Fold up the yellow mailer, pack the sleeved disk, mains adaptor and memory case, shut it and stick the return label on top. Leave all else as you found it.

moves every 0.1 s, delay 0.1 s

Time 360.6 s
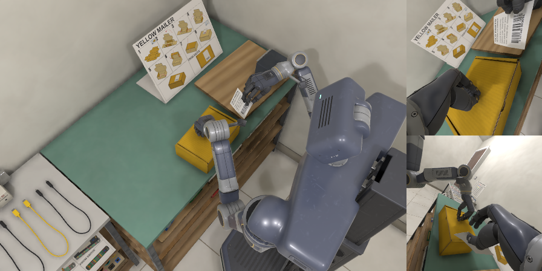C558 R547769459453584475424446463021t515528624i524564625m506564625r490540566l479539559e620791437 L508792434500600501532501405000t513460622i522452625m504451625r488449622l473447609e526791352

R527489506506511488500 L520503488500493499500
R527489506505511488500e519488510 L520503487500493499500
R520492505504509491500t499500500 L517502490499495499500
R509496502 L509502494t501499499
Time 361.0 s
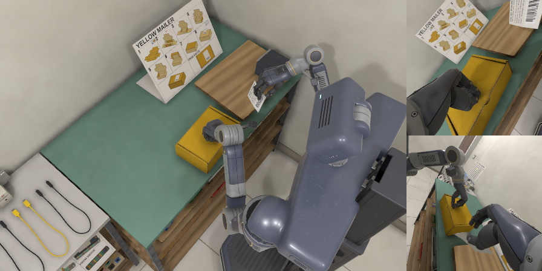C558 R559765463465593490410464474021t515528624i524564625m506564625r490540566l479539559e627787440 L516793430500600501542501409000t513460622i522452625m504451625r488449622l473447609e530794348

hold
R500500499
hold
hold
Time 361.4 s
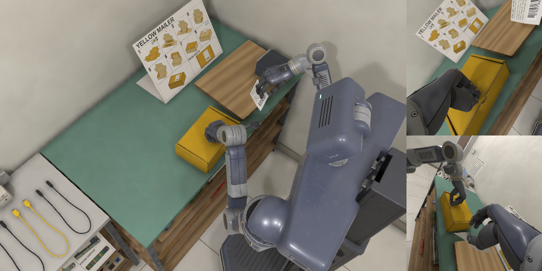C558 R561765463467594491409466475021t514528624i524564625m506564625r490540566l479539559e629785441 L517793429500600500542500409000t513460622i522452625m504451625r488449622l473447609e530794348

R500499498 L501502498500500500500
hold
Rt501500500
hold
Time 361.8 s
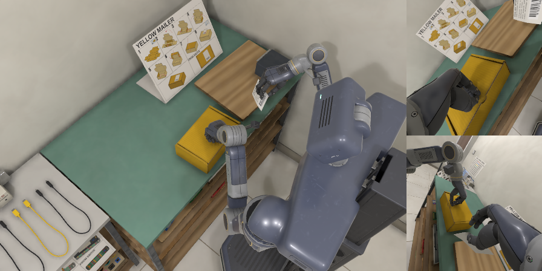C558 R561764463467594491409465475021t514528624i524564625m506564625r490540566l479539559e629785441 L517793429500600501543501409000t513460622i522452625m504451625r488449622l473447609e530794348

hold
Lt501498500
hold
hold
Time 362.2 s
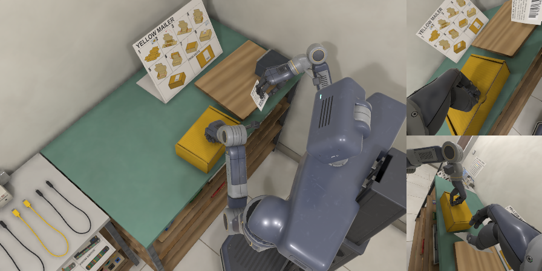C558 R561764463467594491409465475021t515528624i524564625m506564625r490540566l479539559e629785441 L517793429500600501543501409000t513460622i522452625m504451625r488449622l473447609e530794348

hold
R488502494498494506500i500498500m500499500 L499491498499501500500
R475505489495488512500i500495500m500496500 L496482497499503500500
R470506487493486514500i500494500 L490480497500507500500
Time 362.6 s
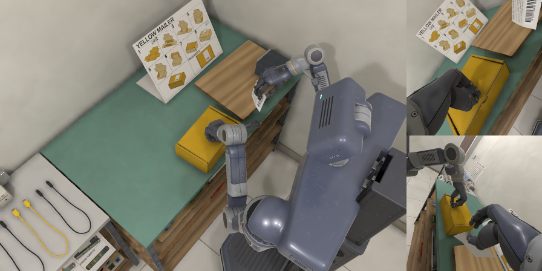C558 R557765461462591486414459471020t515528624i524563626m506563625r490540566l479539559e628786441 L517790429500600500541500409000t513460622i522452625m504450625r488449622l473447609e530794349

R471506487493486514500i500494500m500496500 L484483496500511500500
R471506487493486514500i500494500m500496500 L480486495501514500500
R472507486493486513500i500494500m500496500 L478488494501516500500
R473508485493486512500i500494499m500496500 L477490494500516500500
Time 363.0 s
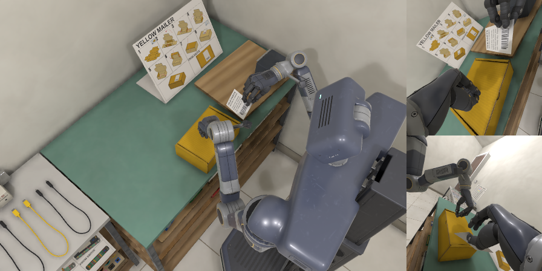C558 R543768456449579467432439459013t515528624i524555626m506558625r490540566l479539559e620790438 L509783428500600500525500403000t513460622i522451625m504450625r488449622l473447609e525791353

R474509484493486510500m500496500 L477489494500516500500
R476510483493486509500m500495500e489500503 L476489494500516499500
R477511481493487508500t500502500i499501500m501500500e489499505 L478490495500515500500e486490509
R477511481493487507500t500506499i499499500m500500499r500500499 L487494496500509500500
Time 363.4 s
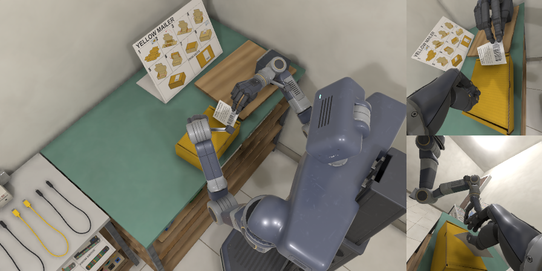C558 R532772448447567447452425454008t515528624i524550625m506552625r490540566l479539559e614791438 L499779426500600500500500400000t513460622i522451625m504450625r488449622l473447609e518787356

R477510481492486507500t500510498i499497499m500499498r500500497l501501498
R477510481493486507500t501511497i499495498m499496498l501500497
R479510483494487506500r500500497l501500497
R487506489496492504500t501506498i499496499m500497499r500500497l500500497
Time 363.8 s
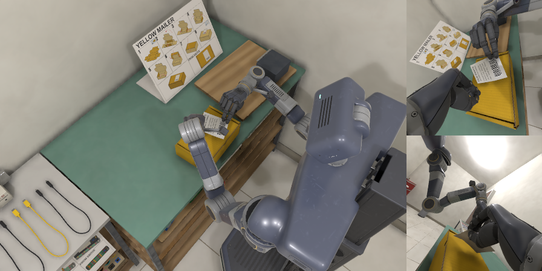C558 R522776440454554430470416455000t516537623i523548624m506551623r490540563l479539557e607791441 L497778425500600500495500400000t513460622i522451625m504450625r488449622l473447609e516786357

Rr500500497
Rr500500497l500500498
Rt500507498i499496498m499497499r500500497l500501498
Rl500501498
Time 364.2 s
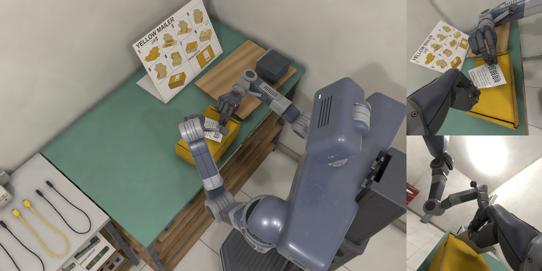C558 R520777438456551426474414456000t516537623i523548625m506551623r491540560l479539554e603790443 L497778425500600500495500400000t513460622i522451625m504450625r488449622l473447609e516786357

Rr500501498l500501498
R501501498500502502500i499496499m500497499 L501501501
R502503497501505505500l500501499 L505503504
R503505497502507506500r499501499 L508505507
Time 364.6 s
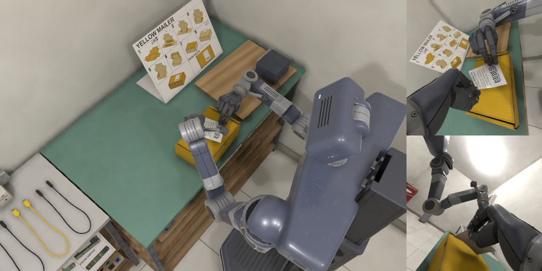C558 R520777438453551428475414456000t515537623i523548625m506550624r491541557l478541552e604790442 L497779426500600500495500400000t513460622i522451625m504450625r488449622l473447609e516786357

R503505498503507506500i499495498l500501499 L509505508
R502506498502505505500 L508505507
R501508499501503503500t501508498r500502499 L508505507
R501510500 L508506507
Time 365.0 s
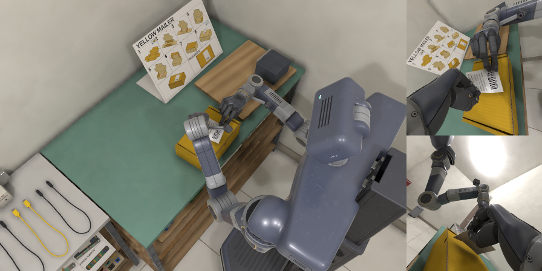C558 R520780438443548434478413456000t515537623i524547624m506550624r490542557l478542551e606794435 L501781429500600500495500400000t513460622i522451625m504450625r488449622l473447609e518786358

R503510502 L508506507
R503510502 L507507507
R503508502 L507510507
R502506501 L506513506
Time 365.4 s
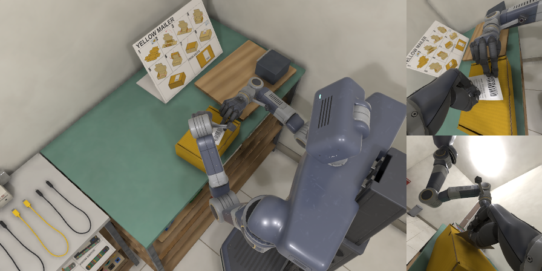C558 R521785439442548434478413456000t515537623i524547624m506550624r490543556l478542551e606794434 L504784433500600500495500400000t513460622i522451625m504450625r488449622l473447609e520787357

R502505501 L506513505
R501504500 L505512503
R501502500 L503510502i500498501
L501509500
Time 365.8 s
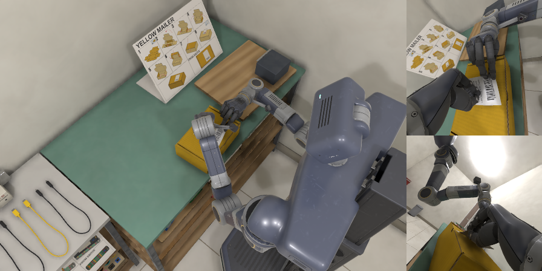C558 R521787440442548434478413456000t515537623i524547624m506550624r490543556l478542551e606794434 L506790436500600500495500400000t513460622i522451625m504450625r488449622l473447609e522788356

L501508499
Rt501509497i498494498m500497499 L501506499
Li501498501
L500505499
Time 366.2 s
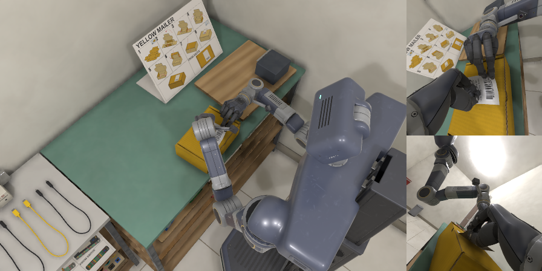C558 R522787440442548434478413456000t516536623i524548625m506549624r490543556l478542551e606794434 L506792436500600501495501400000t513460622i521452625m504450625r488449622l473447609e522789354

hold
hold
L495504501
L488503503
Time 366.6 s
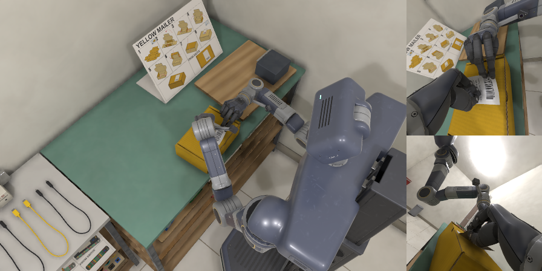C558 R522787440442548434478413456000t516536623i524547625m506549624r490543556l478542551e606794434 L506792436500600501495501400000t513460622i522453625m504451625r488449622l473447609e522789354

L483502505
L483502506m500499501
L485501506
L488501507500499500500t501495499i500498501m500499501
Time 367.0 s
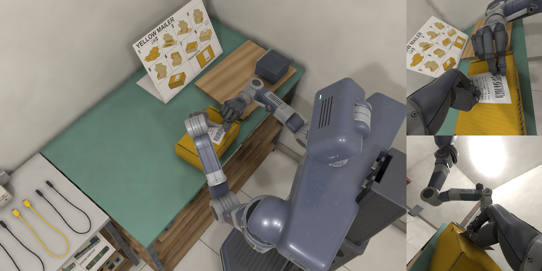C558 R522787440442548434478413456000t515536623i524547625m506549624r490543556l478542551e606794434 L500792439500600500495500400000t513460623i522452625m504452624r488449622l473447609e520787357

L495502510500497500500t502491497i499501499m500501500
L502502512500494500500t502489497i499502499
L507502514500493501500i499502499
L509501512500493501500
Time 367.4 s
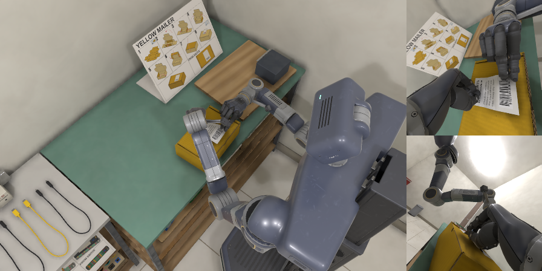C558 R522787440442548434478413456000t515536623i524547625m506549624r490543556l478542551e606794434 L498792444500600500501500400000t513459622i521452625m504452624r488449622l473447609e519785359

Rt502509497i497494497m500498499 L509496498500491500500
L509491483500488500500t502494499i500501500m500500499
L513491475500486500500t501499500i500501499m500500499
L518495473500484500500
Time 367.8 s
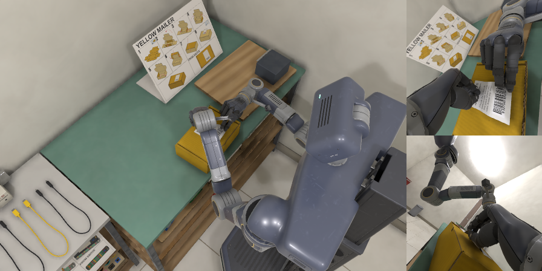C558 R522787440442548434478413456000t515537623i523547625m506549624r490543556l478542551e606794434 L502789441500600500516500401000t514457623i522449626m504450625r488449622l473447609e521786359

L520499475500484500500
L518502478500485500500
L511505486500490500500t502498499i500499500
L505507494499495500500
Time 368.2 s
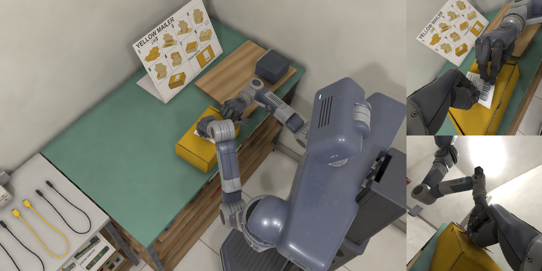C558 R522787440442548434478413456000t515537623i523547624m506550624r490543556l478542551e606794434 L510790432500600501538501408000t513459623i521452625m504450625r488449622l473447609e527792353

L502509498499497500500
L501509499500498500500
L501505499t501498499
Lt502496499
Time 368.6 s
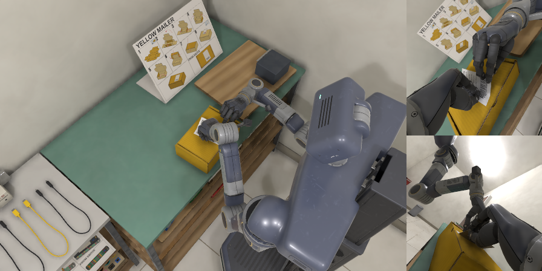C558 R522787440442548434478413456000t515537623i523547624m506549624r490543556l478542551e606794434 L510792431500600501542501409000t513460623i521452625m504451624r488449622l473447609e529793350

Lt502491498i500502499m501502500
Lt503489497i500503498
hold
hold
